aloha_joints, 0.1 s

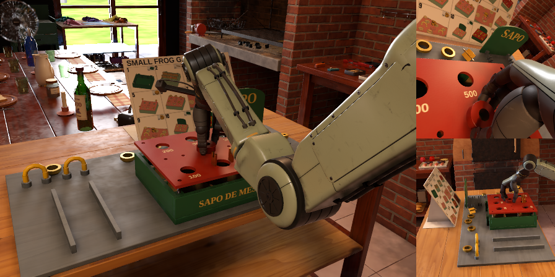R joints -10 31 85 -24 -87 37, 754 53 132, 0 0 -100, 85 -53 0, 40, tips 19 26 149, 32 86 150, 8 85 150, -13 52 67. Torso joints 789. Base. Camera -85 308 522, 88 -27 -39, -28 -96 3
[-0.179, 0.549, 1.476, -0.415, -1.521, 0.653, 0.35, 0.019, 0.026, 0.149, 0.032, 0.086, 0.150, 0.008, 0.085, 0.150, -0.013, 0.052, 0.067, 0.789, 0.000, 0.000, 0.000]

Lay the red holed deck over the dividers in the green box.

[-0.181, 0.550, 1.472, -0.416, -1.519, 0.656, 0.22, 0.021, 0.051, 0.142, 0.029, 0.074, 0.147, 0.008, 0.074, 0.146, -0.013, 0.052, 0.067, 0.789, 0.000, 0.000, 0.000]
